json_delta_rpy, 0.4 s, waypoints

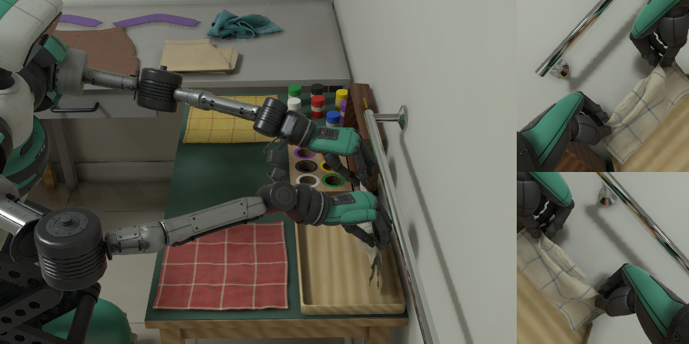R 810 -218 130, 49 -1 -87, 84 26 47, 0, tips 15 38 125, 19 52 126, 3 51 127, -13 47 122, -28 49 109. L 806 -41 131, 49 -1 -87, -84 27 -48, 0, tips 16 -38 125, 23 -53 126, 4 -52 126, -13 -48 122, -28 -49 110. Base. Camera 614 -1098 898, -1 82 -58, 100 0 -2

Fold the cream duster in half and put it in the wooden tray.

{"right": {"position": {"x": 7.7, "y": 0.2, "z": -6.2}, "rotation": {"roll": 0.0, "pitch": -0.8, "yaw": 0.0}, "thumb": {"thumb_x": 2.8, "thumb_y": 26.7, "thumb_z": -10.7}, "index": {"index_x": 0.1, "index_y": -14.3, "index_z": -5.8}, "middle": {"middle_x": 2.0, "middle_y": -9.9, "middle_z": -5.2}, "ring": {"ring_x": 0.1, "ring_y": 0.5, "ring_z": -0.1}, "little": {"little_x": 0.1, "little_y": 0.0, "little_z": 0.0}}, "left": {"position": {"x": 7.4, "y": -0.9, "z": -6.3}, "rotation": {"roll": -0.2, "pitch": -0.4, "yaw": 0.0}, "thumb": {"thumb_x": 1.5, "thumb_y": -24.5, "thumb_z": -10.6}, "index": {"index_x": -3.2, "index_y": 14.1, "index_z": -6.1}, "middle": {"middle_x": 0.3, "middle_y": 6.1, "middle_z": -3.5}, "ring": {"ring_x": 0.6, "ring_y": 0.8, "ring_z": -0.7}}, "base": {"forward": 0.1, "left": 0.0, "turn_left": 0.0}}
